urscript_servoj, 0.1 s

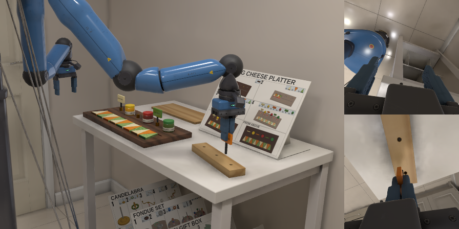R joints 32 32 72 0 -104 -119, 539 -504 116, 0 0 -100, 100 -5 0, 7. L joints 55 -7 121 0 -114 55, 252 461 92, 0 0 -100, 94 34 0, 85. Torso joints 782. Base. Camera -188 -1522 520, 45 86 -26, 89 -46 2
servoj([0.5609, 0.5610, 1.2538, -0.0002, -1.8104, -2.0797]) # right
rq_move(236) # right
servoj([0.9598, -0.1191, 2.1038, -0.0026, -1.9826, 0.9588]) # left
rq_move(25) # left
set_torso([0.782])
set_base([0.000, 0.000, 0.0000])

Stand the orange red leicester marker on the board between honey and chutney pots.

servoj([0.5071, 0.4796, 1.3894, -0.0003, -1.8733, -2.0434]) # right
rq_move(243) # right
servoj([0.9614, -0.1186, 2.1029, -0.0019, -1.9825, 0.9574]) # left
set_base([0.000, 0.000, -0.0001])
